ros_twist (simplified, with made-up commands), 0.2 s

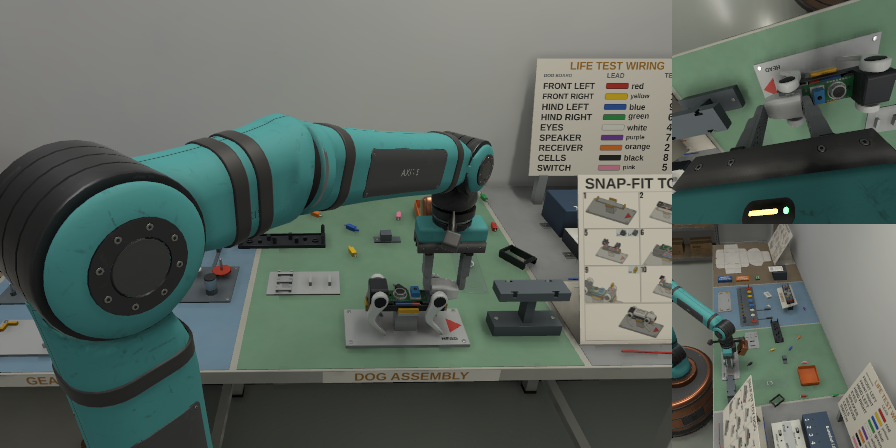R 530 -227 107, 1 0 -100, -29 96 -1, 48. Camera -208 -238 616, 84 24 -48, 27 -96 0

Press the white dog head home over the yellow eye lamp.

twist: {linear: {x: -0.001, y: 0.001, z: 0.050}, angular: {x: 0.00, y: 0.00, z: 0.00}}
gripper: {position: 0.039}
